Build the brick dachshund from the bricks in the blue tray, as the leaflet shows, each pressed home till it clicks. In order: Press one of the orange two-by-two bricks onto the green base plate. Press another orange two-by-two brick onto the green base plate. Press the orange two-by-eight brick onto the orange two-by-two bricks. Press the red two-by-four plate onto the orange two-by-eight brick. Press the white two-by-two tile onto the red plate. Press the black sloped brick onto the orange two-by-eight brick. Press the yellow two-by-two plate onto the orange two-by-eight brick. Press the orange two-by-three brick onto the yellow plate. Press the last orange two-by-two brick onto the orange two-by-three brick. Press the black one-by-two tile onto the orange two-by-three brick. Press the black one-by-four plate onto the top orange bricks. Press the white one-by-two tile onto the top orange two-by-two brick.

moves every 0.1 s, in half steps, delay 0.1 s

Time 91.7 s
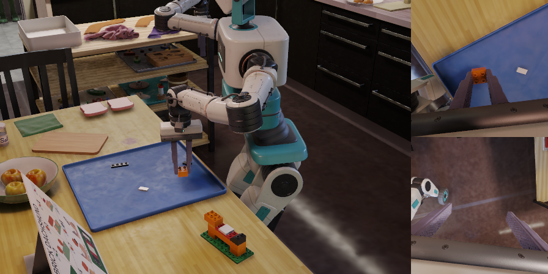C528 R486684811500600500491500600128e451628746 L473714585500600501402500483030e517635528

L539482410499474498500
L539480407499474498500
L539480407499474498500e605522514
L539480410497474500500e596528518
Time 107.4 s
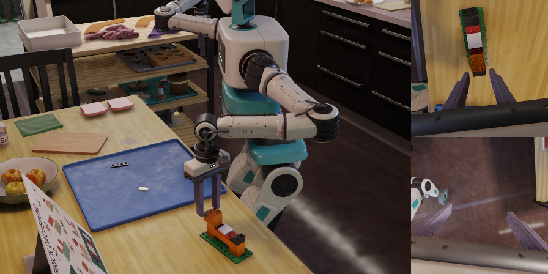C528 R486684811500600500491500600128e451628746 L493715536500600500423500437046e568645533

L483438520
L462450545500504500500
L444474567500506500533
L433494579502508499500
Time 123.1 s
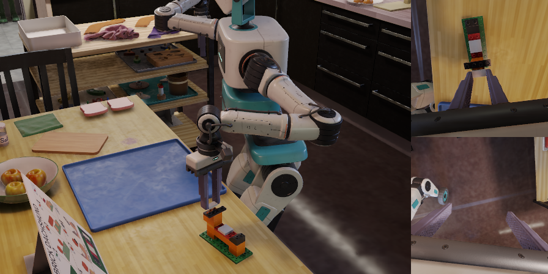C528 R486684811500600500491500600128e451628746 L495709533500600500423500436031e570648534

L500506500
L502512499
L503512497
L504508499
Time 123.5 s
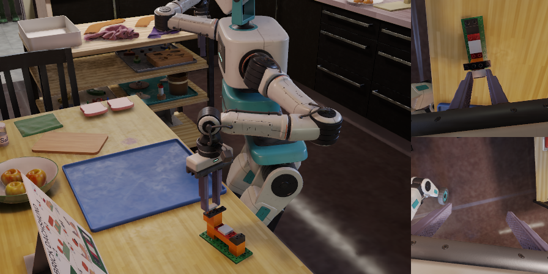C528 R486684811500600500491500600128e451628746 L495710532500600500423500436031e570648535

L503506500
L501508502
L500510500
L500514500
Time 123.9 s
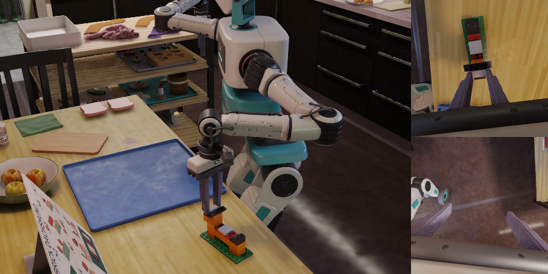C528 R486684811500600500491500600128e451628746 L495711532500600500423500436031e570648535

L500516500
hold
hold
L500506500
L500496500
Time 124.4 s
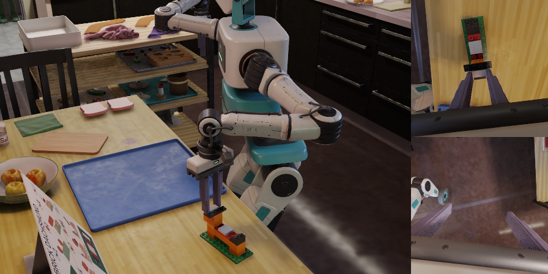C528 R487684811500600500491500600128e451628746 L495711532500600500423500436031e570648535

L498494501
hold
L500500500
L502504499
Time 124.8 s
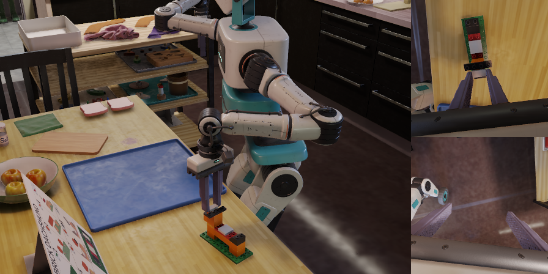C528 R486684811500600500491500600128e451628746 L495711533500600500423500436031e570648535

L503506500
L501506502
L500510500
L500512500
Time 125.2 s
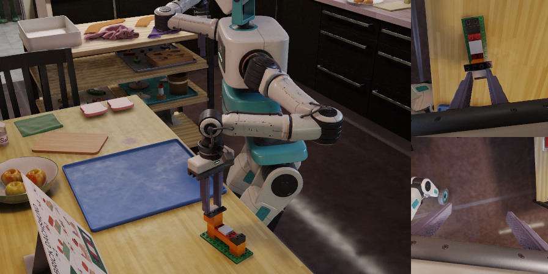C528 R486684811500600500491500600128e451628746 L496712532500600500423500436031e571648535

L500512500
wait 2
L500504500
L500502500500500500515
L502500499
hold
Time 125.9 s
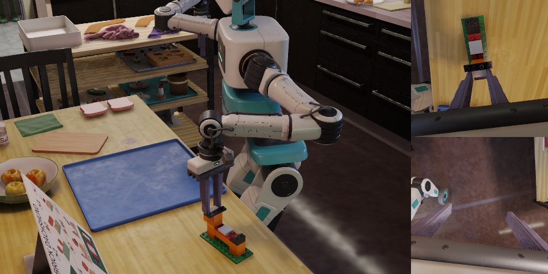C528 R487684811500600500491500600128e451628746 L496712532500600500423500436031e571648535

L500500500
L500498500
L500488500
L500474500500500500540e497506500
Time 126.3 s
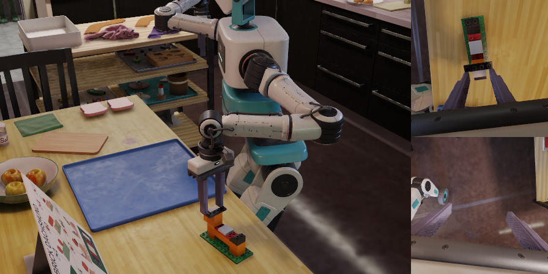C528 R486684811500600500491500600128e451628746 L496712532500600500423500436046e571648535

L501448504500500500540e497510500
L506428510500500500540e499496498
L516430528500500500534e508480501
L523442543e513472503
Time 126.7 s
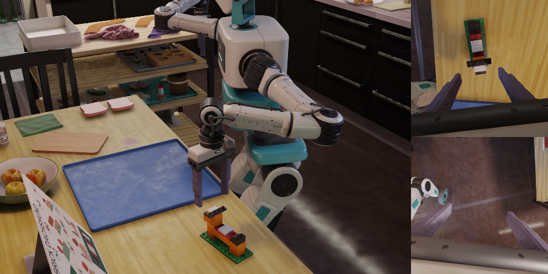C528 R486684811500600500491500600128e451628746 L497700534499600500423499436086e571647535

L522460539e515474506
L515478527502500499500e511476504
L507492512e507484502
hold
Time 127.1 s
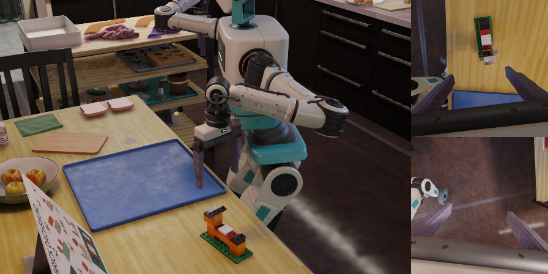C528 R486684811500600500491500600128e451628746 L500692541499600499423499436120e574642536

hold
hold
hold
hold
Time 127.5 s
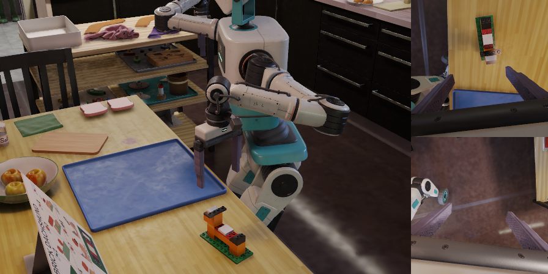C528 R486684811500600500491500600128e451628746 L501692541500600500423500436120e574642536

hold
hold
hold
hold
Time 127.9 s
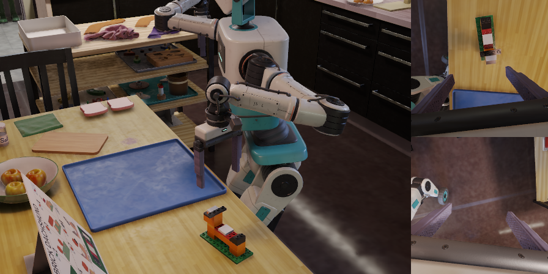C528 R486684811500600500491500600128e451628746 L501692541500600500423500436120e574642536

hold
hold
hold
hold
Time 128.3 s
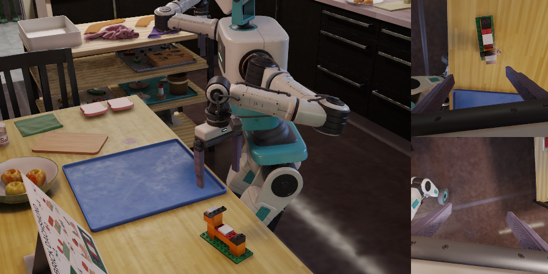C528 R486684811500600500491500600128e451628746 L501692541500600500423500436120e574642536

done
